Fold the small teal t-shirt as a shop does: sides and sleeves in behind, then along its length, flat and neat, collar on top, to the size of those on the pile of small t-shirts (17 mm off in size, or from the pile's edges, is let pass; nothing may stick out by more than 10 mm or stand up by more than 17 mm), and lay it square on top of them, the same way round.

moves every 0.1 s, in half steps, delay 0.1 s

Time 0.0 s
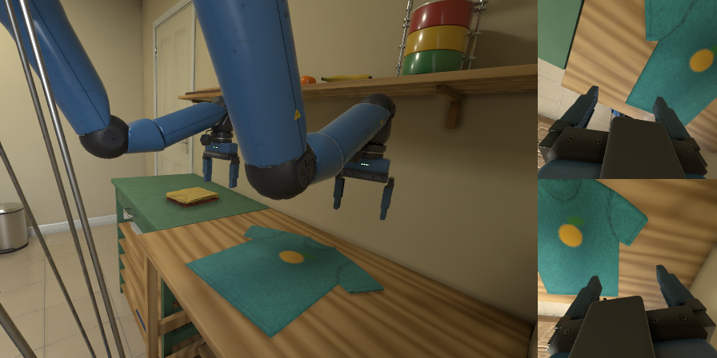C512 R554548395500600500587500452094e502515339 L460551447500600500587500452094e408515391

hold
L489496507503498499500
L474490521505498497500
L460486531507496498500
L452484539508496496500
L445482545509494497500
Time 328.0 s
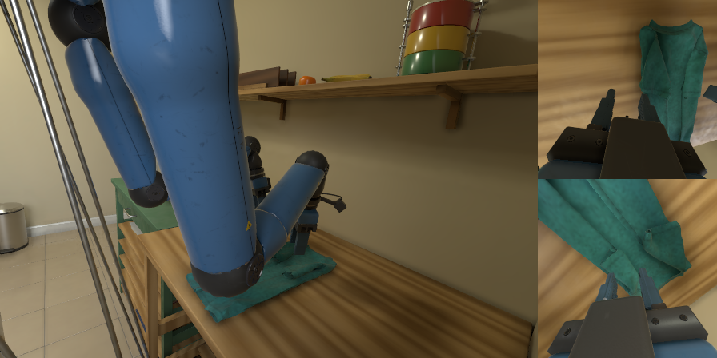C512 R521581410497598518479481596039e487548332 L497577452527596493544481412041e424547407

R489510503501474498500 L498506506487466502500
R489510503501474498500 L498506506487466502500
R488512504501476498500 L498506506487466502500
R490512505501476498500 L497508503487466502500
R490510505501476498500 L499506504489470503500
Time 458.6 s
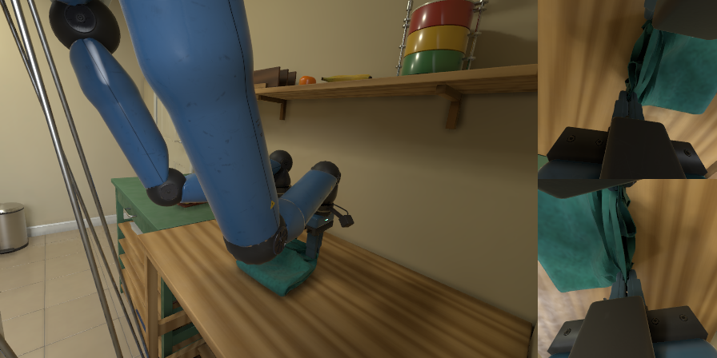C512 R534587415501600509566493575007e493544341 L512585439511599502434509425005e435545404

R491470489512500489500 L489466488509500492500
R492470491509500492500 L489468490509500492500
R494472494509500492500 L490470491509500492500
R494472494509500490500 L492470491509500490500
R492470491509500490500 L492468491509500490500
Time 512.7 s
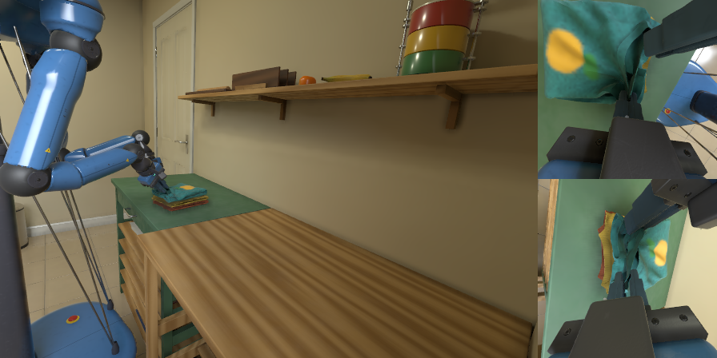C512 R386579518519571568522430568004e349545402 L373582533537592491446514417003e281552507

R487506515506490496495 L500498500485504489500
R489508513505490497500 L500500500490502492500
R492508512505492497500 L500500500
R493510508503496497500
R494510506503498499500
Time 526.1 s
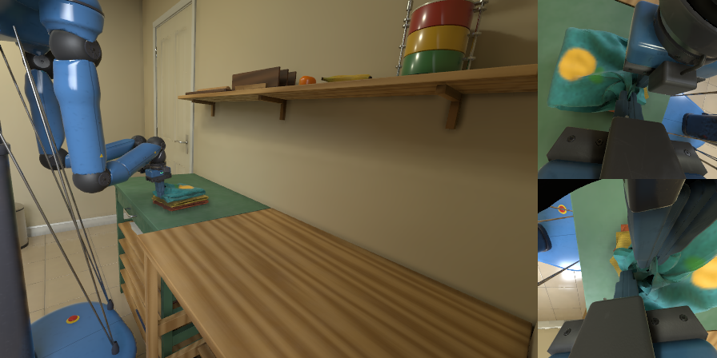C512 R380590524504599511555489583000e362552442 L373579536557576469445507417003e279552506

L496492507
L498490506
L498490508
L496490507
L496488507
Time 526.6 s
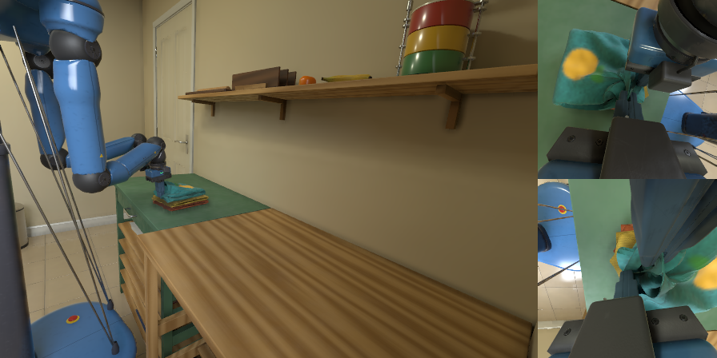C512 R380590524504599512555488583000e362552442 L372577538556576469445507417003e280552507

L498490508
R500510500497500501500 L498492506
hold
R501510498
hold
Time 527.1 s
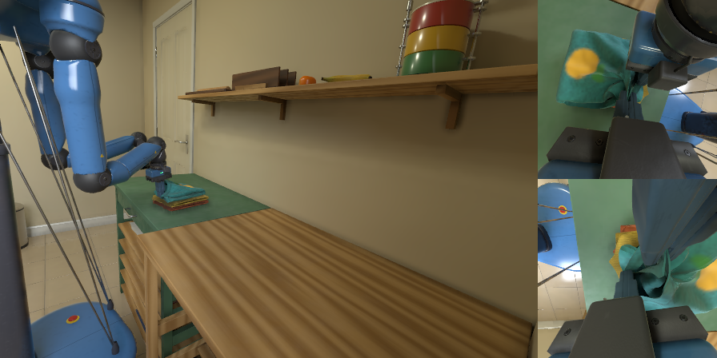C512 R379590525503599511555489583000e362552443 L372576538556576469445507417003e280552507

hold
R501512496 L499494504
R501514496 L498492506
L498492508
L498492508
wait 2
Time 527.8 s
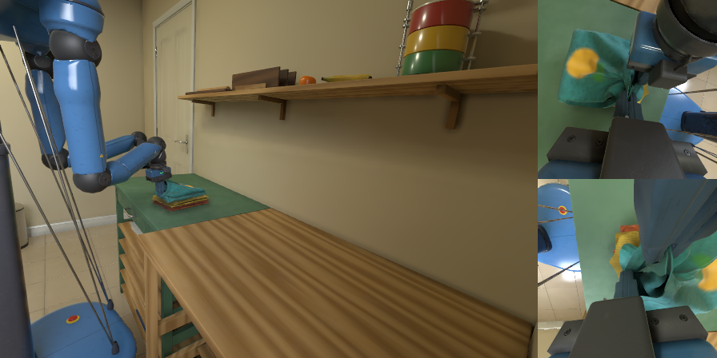C512 R379590525503599512555489583000e362552442 L371575539556577469444507417003e280552507

hold
L498492506
L498490508
L498488508
R501514496 L498488508
L498490508
hold
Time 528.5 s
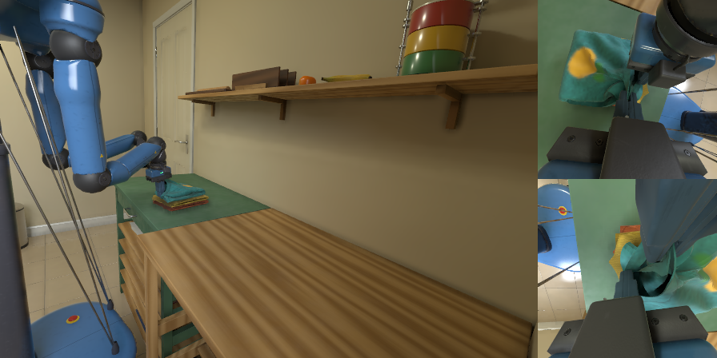C512 R379590525503599512555488583000e362552442 L371574539556577469444507417003e281552508

hold
L498490508
L497488510
L497488510
L497488510
L498488508
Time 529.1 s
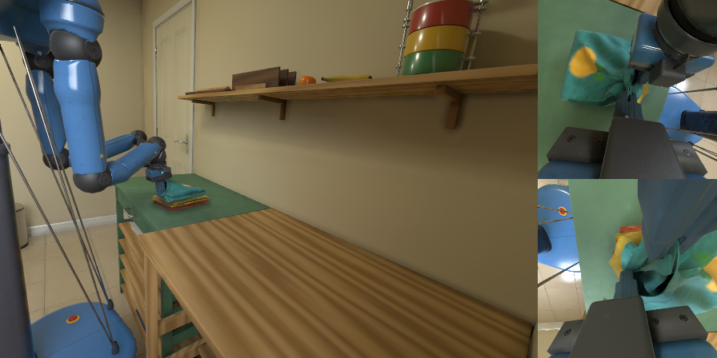C512 R379590525503599512555488583000e362552442 L371574540556577468444507417003e281552508

hold
hold
hold
R502510494 L501496503500498500500
R502508494 L503502497499498502500
L504508493497500503500
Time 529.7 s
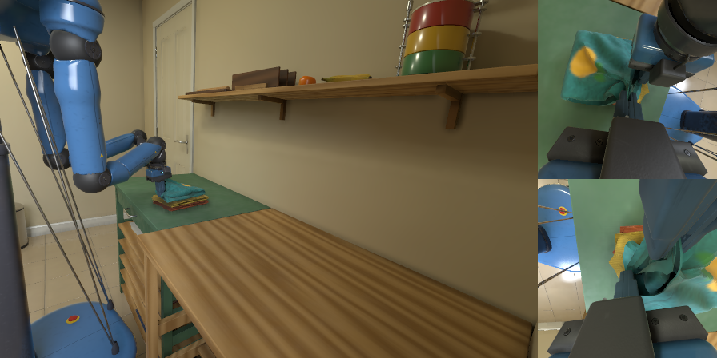C512 R379590525503599512555489583000e362552443 L371574540556577469445506417003e281552508

L505510491496500505500
L506510489496500505500
R500502494 L506512489
R499492491506498496500 L506512489499500504500
R497480489511494491500 L506512489498500506500
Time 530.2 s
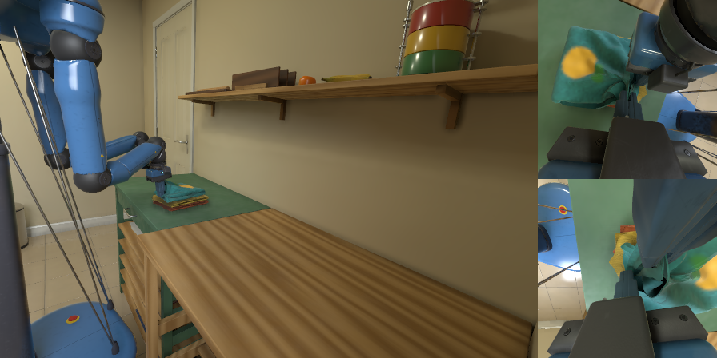C512 R379590524503599512555488583000e362552441 L372577538553578467445502417003e282552508

R496474488514494490500 L502508492
R494476487516494490510
R492480487518492491507
R492484487518490491509
R492488487516490490500
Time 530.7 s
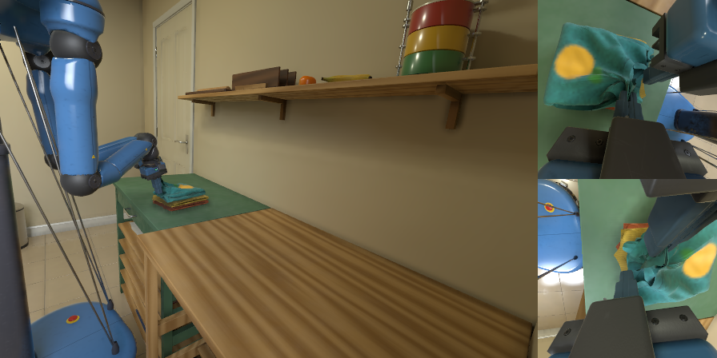C512 R378584521511596527547471583009e360552429 L373578536551579466445501417003e282552508

R494488487516490489500
R494488487518488489504
R492490487520488490508
R492494487520488492500
R491496489518488491506
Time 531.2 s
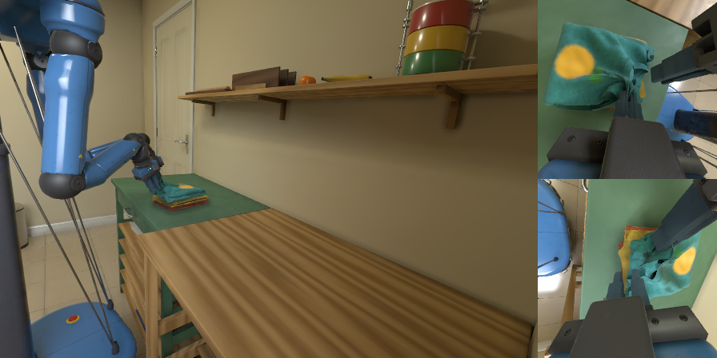C512 R376581517516588544535453581016e359549413 L373578536551579466445501417003e282552508

R492496491518490491500
R492496491518490491506
R492496491520488492500
R492496493521488494506
R491498495521488494500
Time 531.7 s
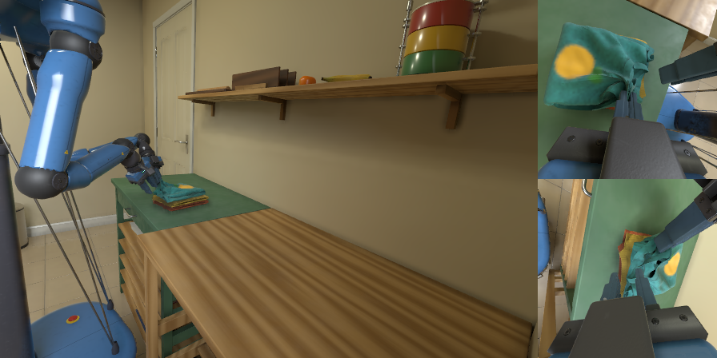C512 R374580515517578561522437574034e359544399 L373578536551579466445501417003e282552508

R491498495519488494506
R491498495519488494500
R493498496518490495500
R497498497513494498500
R499500497
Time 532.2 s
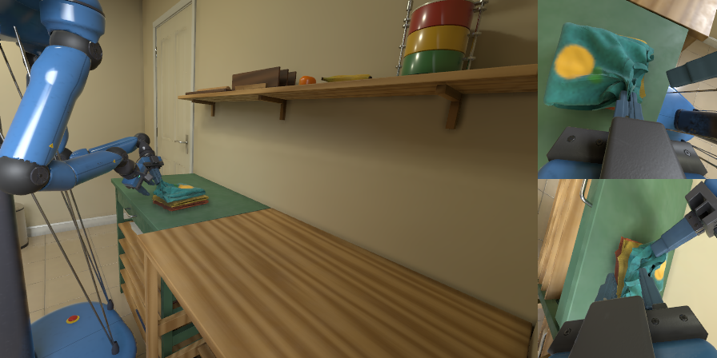C512 R372579514514565575511424564040e358539389 L373578536551579466445501417003e282552508

hold
hold
hold
R508496501495504503500 L501504498506500506500
R515490499490506505497 L501510498515500513500
R517488499487508506500 L501512498517500514500
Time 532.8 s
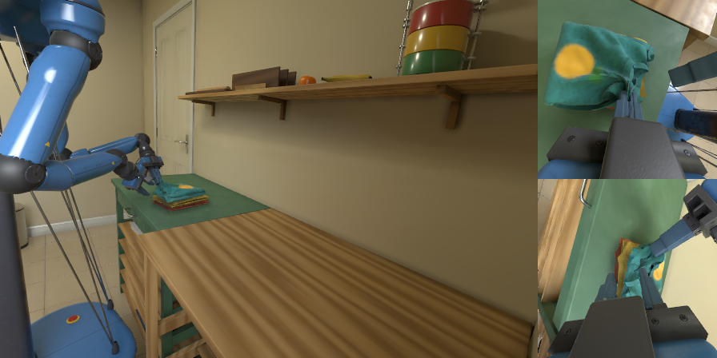C512 R373579513514566574513425565040e356540391 L373579536549582469445502417003e283552509

R517488499489510507500 L499512497517498514500
R516488497489508507500 L499512496517498514500
R516488497490508505500 L501512496517500514500
R515488499490508505500 L501512498516500516500
R517488499490508505497 L501512498515498518500
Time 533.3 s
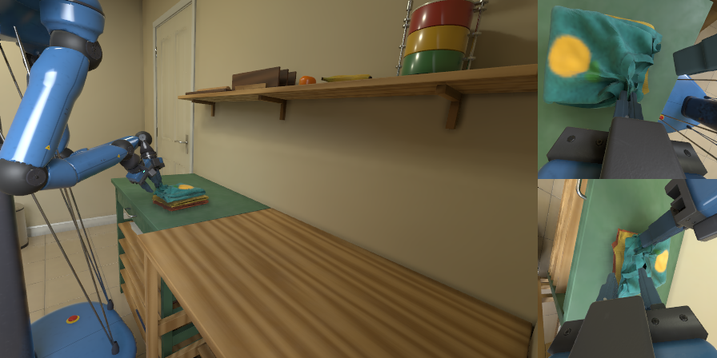C512 R377576513515574565523433571037e353543397 L373582535537591484444508417003e285552509

R517490499492508504500 L501512496516498516500
R515492501492508504500 L501512498514498515500
R513492498492508504500 L499510497511498512500
R515490501492508504500 L499506497508498509510
R515490501492508504500
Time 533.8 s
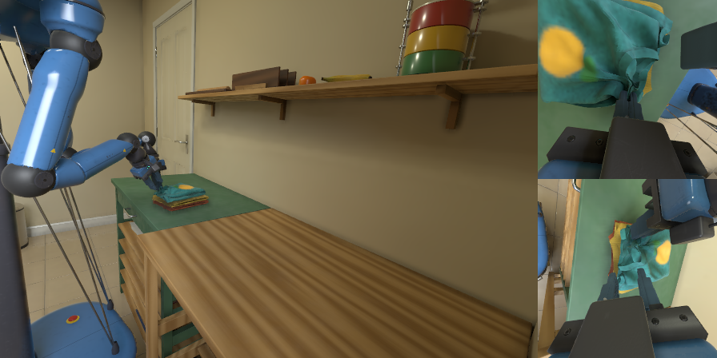C512 R381573513517579558531440573034e353546404 L373585535524597496445511417003e288552509

R513490500492508504500 L500500500501500503523
R513492500494508504500
R514492502494508504497
R512492502494506504500 L500496500
R512492502494506504500 L500492500501500498500
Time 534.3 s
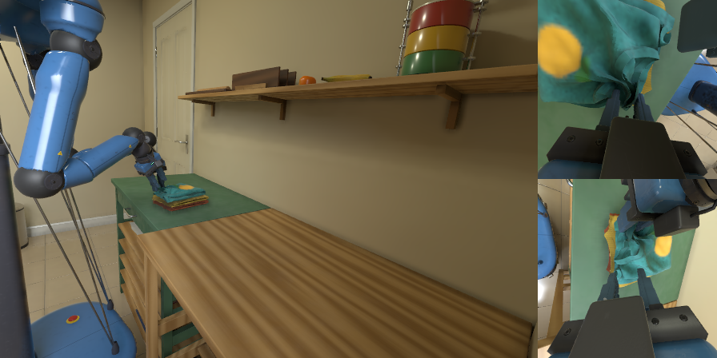C512 R385570513517584552539446574032e353548411 L373585535523597497445511417026e288552509

R513492500494508504500 L500488500503500499500
R512492502495508503500 L498486499504500499500
R512494502495506503500 L498480499504500499503
R512494502496506505500 L498478499506500500500
R510494501497506503500 L498474499506500500500
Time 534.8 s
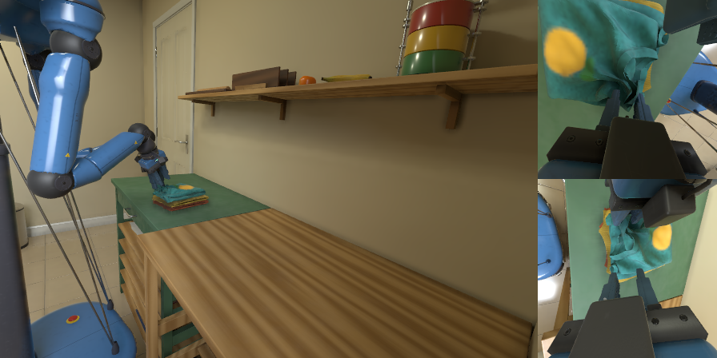C512 R389568513517587547545451574031e354550417 L373581535523597501445514418026e288552509

R510494503497506503500 L498474499507500498500
L498484499
hold
hold
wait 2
L506500496497500501500
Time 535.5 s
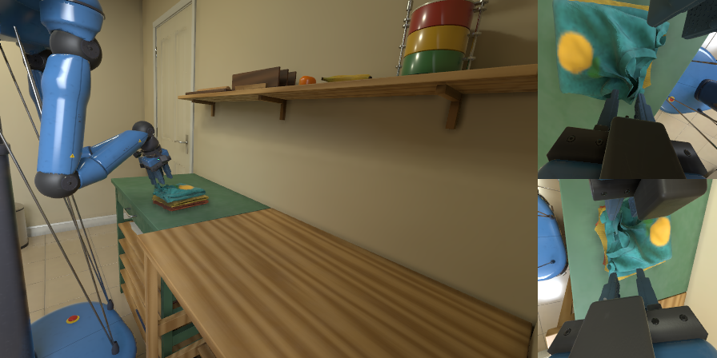C512 R390568514517588545549453573031e355551420 L372577535524597504445517418029e288552509

L512502489497500503503
L514504488497500503500
L511506491
L506510494497500501500
L506514496500500500497
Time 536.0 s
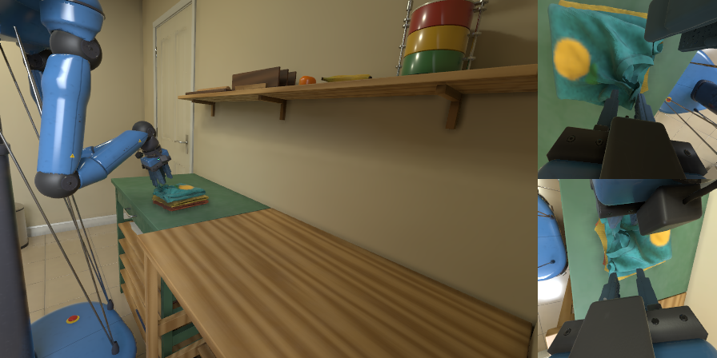C512 R390568514517588545549453574031e355551420 L375578532522598502445514418032e291551509

L505514497500500500500
L501512498
L500506500
hold
hold
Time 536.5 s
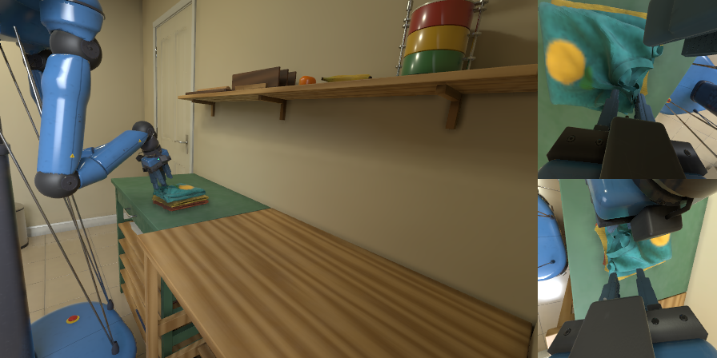C512 R390568514517588545549453574031e355551420 L376581532522598502445514418029e291551509

L500498500500500500492
hold
hold
L500500500500500500493
hold
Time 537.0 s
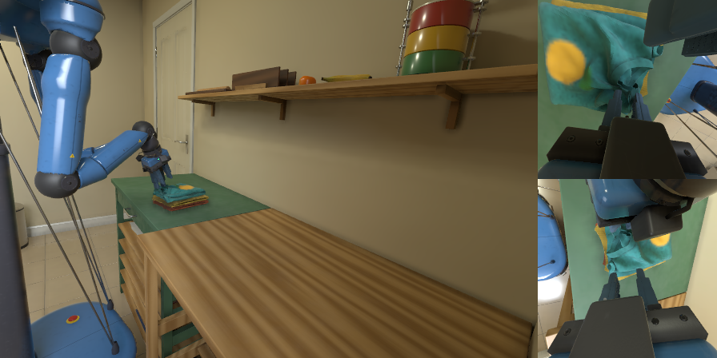C512 R390568514517588545549453574031e355551420 L376581532522598502445514418015e291551509

L500500500500500500494
hold
hold
hold
L500500500500500500495
hold
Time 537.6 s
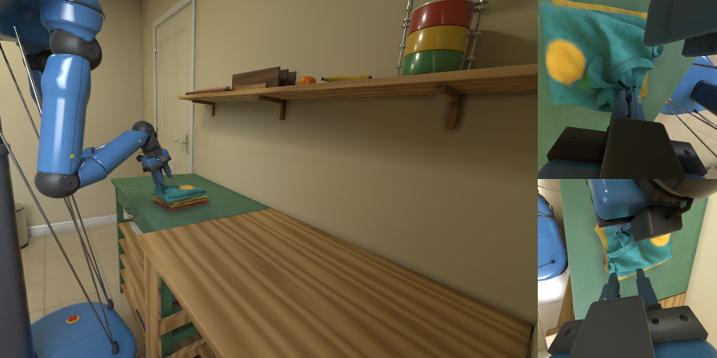C512 R390568514517588545549453574031e355551420 L376581532522598502445514418003e291551509

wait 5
L500498500
L500496500501500498500
L500494500
L502490501501500498500
L502486501503500497500
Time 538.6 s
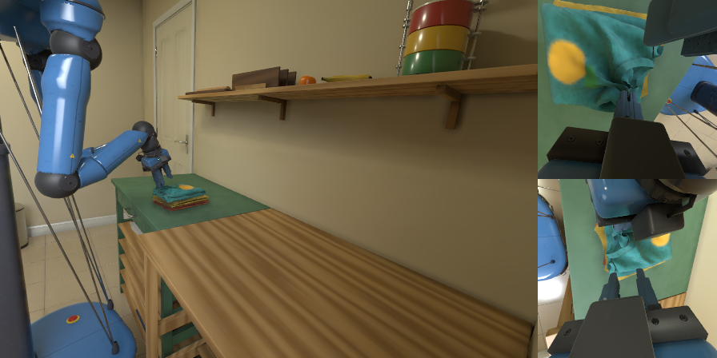C512 R390568514517588545549453574031e355551420 L376580532523597502445514418003e291551509

L502486501503500497500
L502484501501500496500
L502478501502500494500
L501476503504500495500
L502478501504500495500
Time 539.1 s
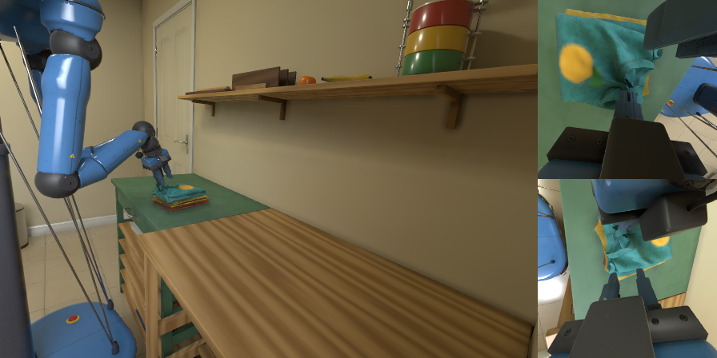C512 R390568514517588545549453574031e355551420 L376576532527596504446519418003e291551509

L502486501
hold
hold
hold
hold
R504510495496500505494
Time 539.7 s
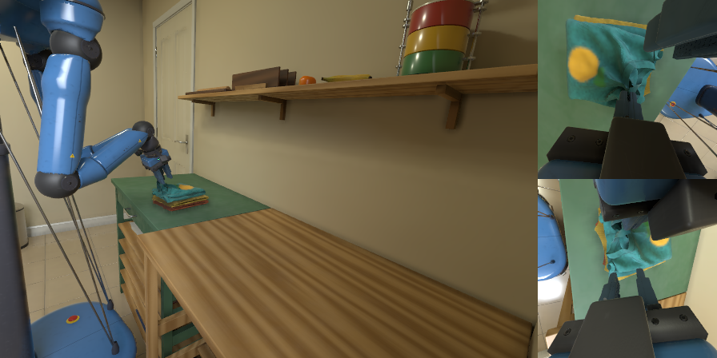C512 R390568514517588545549453574031e355551420 L377573532528596505446521418003e291551509

R508522490491500510489 L499500497
R509524490491500510500 L497502497
R507522492491498510484
R505522491491498510500 L496502499
R504522493489500509495 L496502499
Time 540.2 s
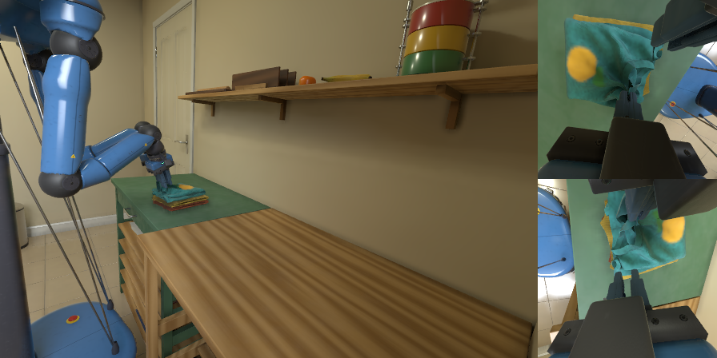C512 R392574511508592537552464578015e355551424 L376574532528596505446521418003e290551509

R504522495489500507500 L496502499
R502522494491500508500 L496502499
R502520494492500506500 L497504497
R501518496492500506490
R501518496492500506500 L496502499
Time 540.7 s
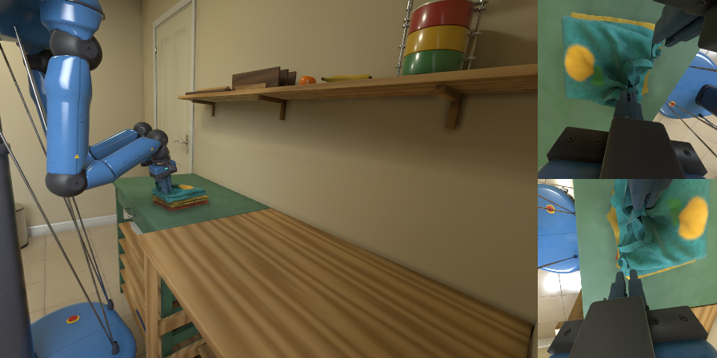C512 R393580510502596529554475580000e356552427 L375574531528596505446521418003e289552508

R499518497490500505500 L496502499
R498518499491500503500 L496504499
R497518501491500503500 L497504497
R495516503491500501500 L497502497
R494514504491500501500 L497502497
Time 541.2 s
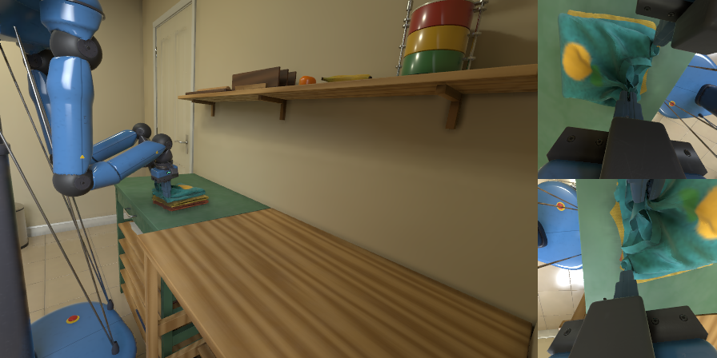C512 R392585510499598520555484582000e358552431 L374575531528596505446521418003e288552508

R494514504493500502500 L496504499
R494514504496500501500 L496504499
R494512504496500501500 L497504497
R496510505 L497504497
R496510505497500501500 L497504497
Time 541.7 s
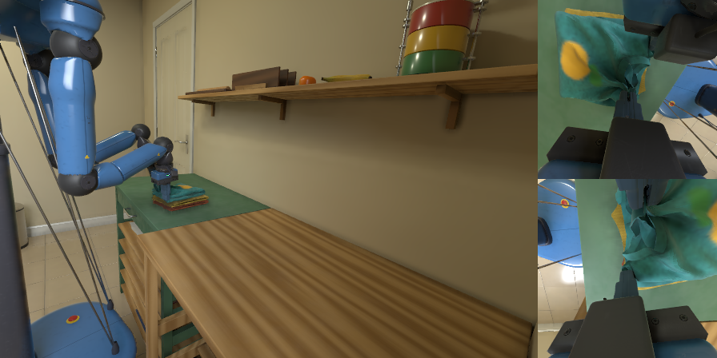C512 R391589511498599515555488583000e359552433 L373577530528596505446521418003e286552507

R497510503 L495504496
R497506501
R498506499 L496504499
L496504499
R499506502499500502500 L496504499
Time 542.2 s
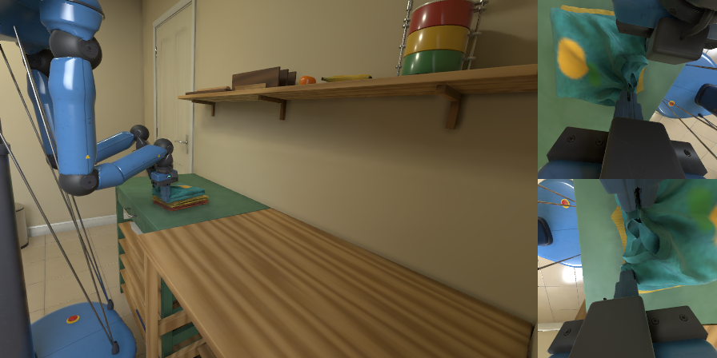C512 R391590512498599515555489583000e359552433 L372578530528596505446521418003e285552507

hold
hold
L500500500
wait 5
L501500498
L499500497501500498500
L496502494
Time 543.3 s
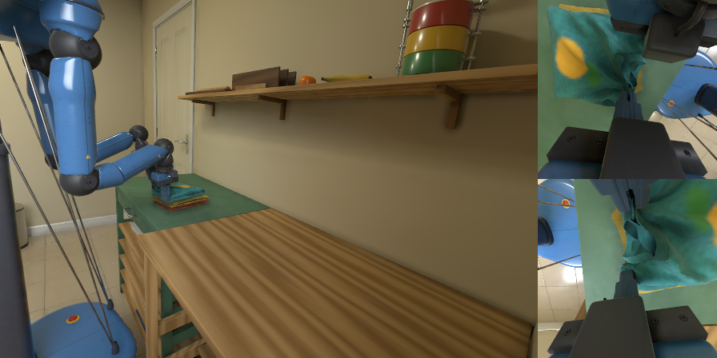C512 R391590512497599514555490583000e360552433 L372578529529596506446521418003e284552507

L494502494
L496500494502500501500
L496500492503500499500
L494502492
L494502492
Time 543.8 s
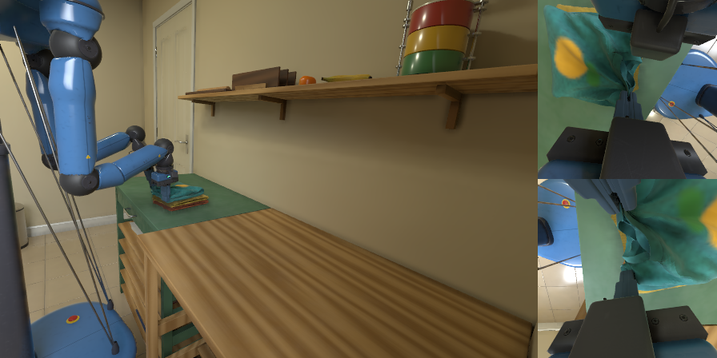C512 R391590512497599514555490583000e360552433 L370578527530595507446523419003e281552506

L494502492
L494502492503502499500
L496502492
L496500494
L496500494
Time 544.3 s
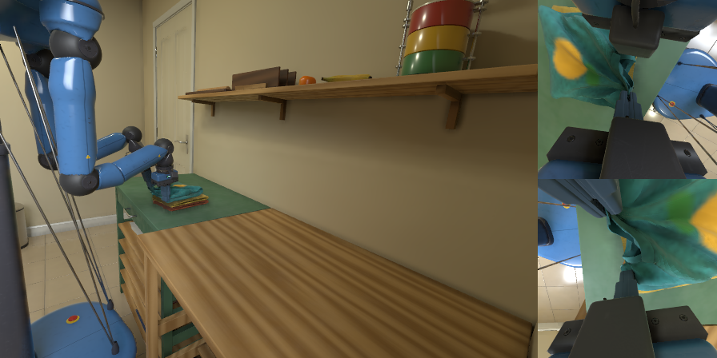C512 R391590512497599514555489583000e360552433 L369579524530595508446524420003e278552505

L497502495
L499502497
hold
hold
hold
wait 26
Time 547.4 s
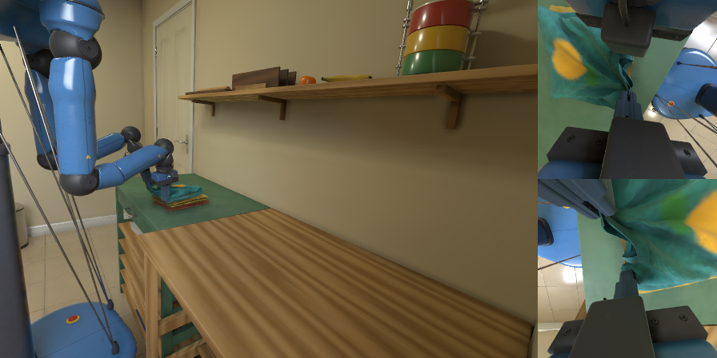C512 R390590512497599514555489583000e360552433 L368579524530595508446524419003e278552505

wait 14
R499504497
R499500497
R499494497500500500500
R497488497503500499500
R498486499
R500482500503500499510
R502478501504500499507
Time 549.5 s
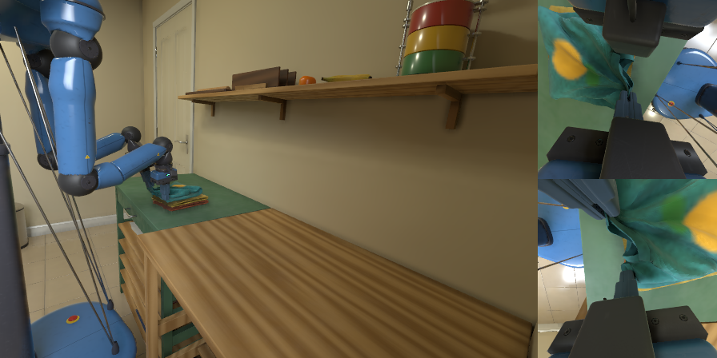C512 R390587511498599516555488583000e359552433 L368579524530595508446524419003e278552505

R502476501507500498510
R503472503509500497500
R505468504511500497504
R507468504511500497500
R507468504510500495514
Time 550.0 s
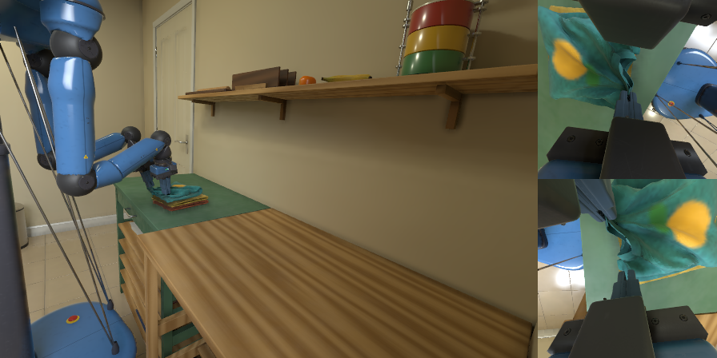C512 R391579512500597524555480581008e358552431 L368579524530595508446524419003e278552505

R506470506511500493500
R506474506510500495504
R504476506510500495500
R506476506510500495504
R506478506509500492500
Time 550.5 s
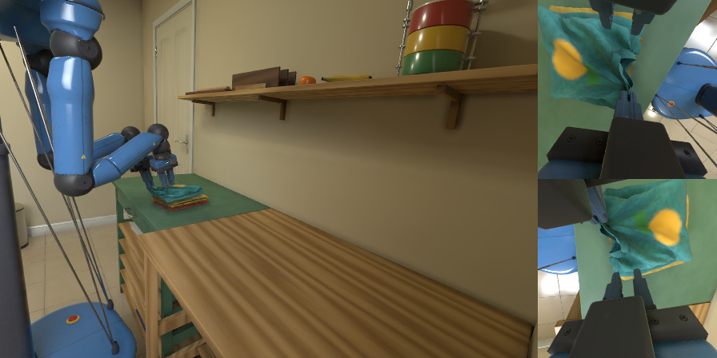C512 R393572514505594533553469579026e358552430 L368579524530595508446524419003e278552505

R506478508509500492504
R505480510508500494500
R508482509508500494500
R504488506506500496500
hold
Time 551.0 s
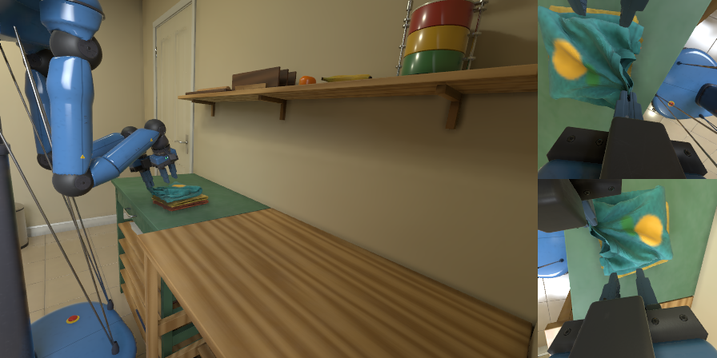C512 R395566516511591541551460576030e357552429 L368579524530595508446524419003e278552505

hold
hold
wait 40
R500512500496496501500
R499524502491492503500
R499528504490490505500
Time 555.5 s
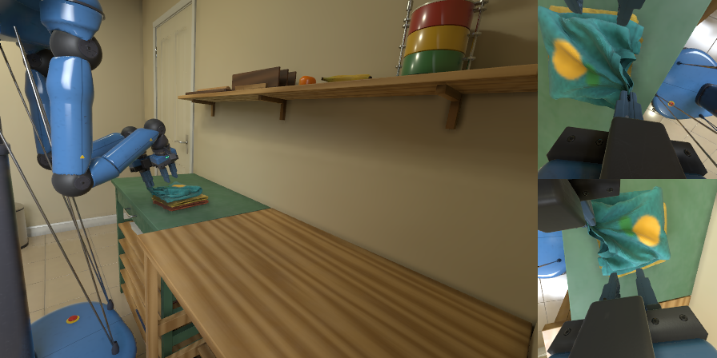C512 R395568516510592539549461578030e358552431 L368579524530595508446524419003e278552505

R497526501488492504500
R497524501489492503500
R497524501489492503500
R497524501489492503500
R499522502491492503500
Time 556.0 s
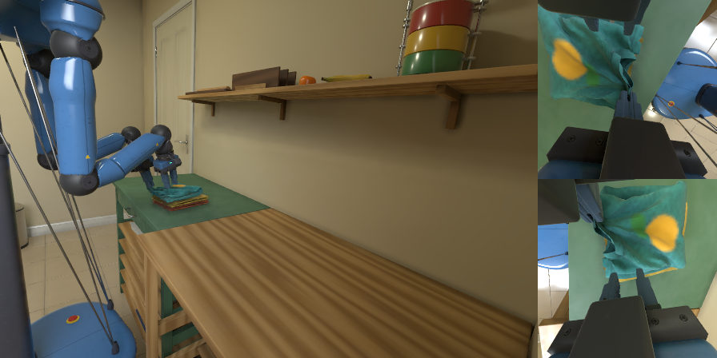C512 R394575517504596529544472585030e360552435 L368579524530595508446524419003e278552505

R499520502491492503500
R499520502489492501500
R499520502489492501500
R497520501489492501500
R497520501489492501500
